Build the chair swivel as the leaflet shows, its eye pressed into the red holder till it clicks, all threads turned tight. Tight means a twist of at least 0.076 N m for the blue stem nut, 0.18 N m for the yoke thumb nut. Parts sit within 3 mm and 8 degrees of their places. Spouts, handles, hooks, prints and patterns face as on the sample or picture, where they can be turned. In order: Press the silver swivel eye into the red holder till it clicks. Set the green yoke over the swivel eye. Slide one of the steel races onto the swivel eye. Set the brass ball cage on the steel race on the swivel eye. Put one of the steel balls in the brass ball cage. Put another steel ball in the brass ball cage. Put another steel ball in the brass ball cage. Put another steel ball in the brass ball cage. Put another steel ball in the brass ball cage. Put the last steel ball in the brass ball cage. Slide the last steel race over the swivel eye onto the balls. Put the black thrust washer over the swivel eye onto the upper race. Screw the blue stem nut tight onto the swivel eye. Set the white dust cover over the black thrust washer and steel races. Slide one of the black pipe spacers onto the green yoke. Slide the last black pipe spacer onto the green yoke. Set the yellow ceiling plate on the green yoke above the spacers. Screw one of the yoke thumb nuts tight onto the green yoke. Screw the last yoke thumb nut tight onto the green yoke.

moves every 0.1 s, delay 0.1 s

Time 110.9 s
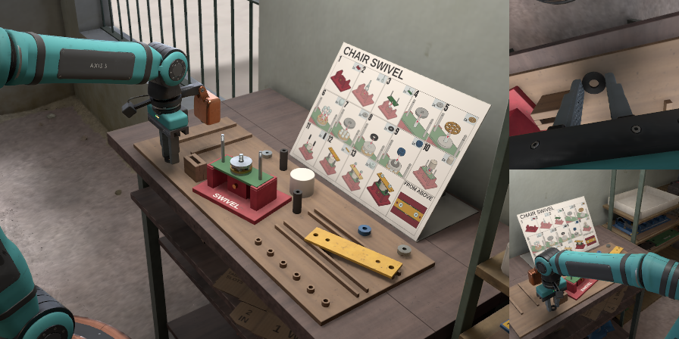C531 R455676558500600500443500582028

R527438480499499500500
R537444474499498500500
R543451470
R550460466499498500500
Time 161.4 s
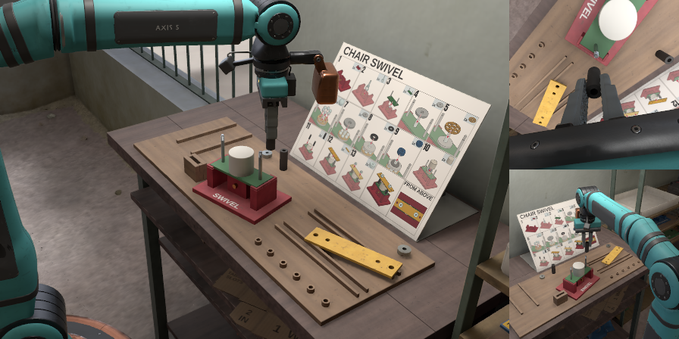C531 R509641519501600500494500600017

R491512502500506501500
hold
hold
hold
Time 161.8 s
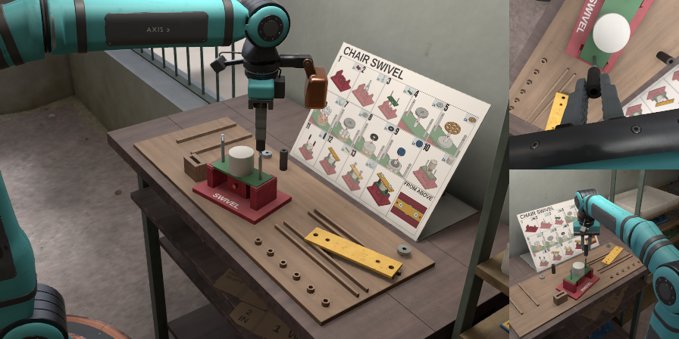C531 R506644520500600500503500600017

hold
R499501499
R499503499
R499509500500501500500
R499512500500503500500
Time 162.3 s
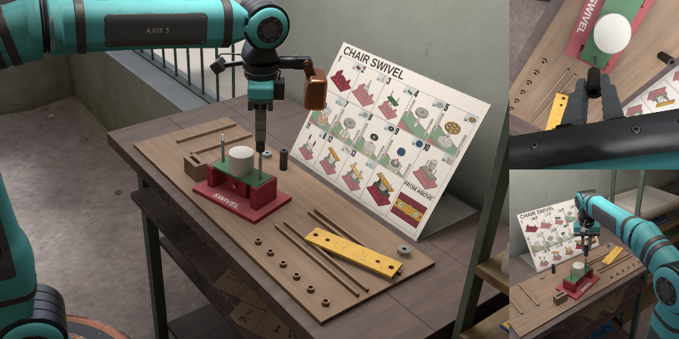C531 R506645520500600500503500600017

R499511500500510500500
R499507500501516500500
R499503500501521500500
R499502500500521500500
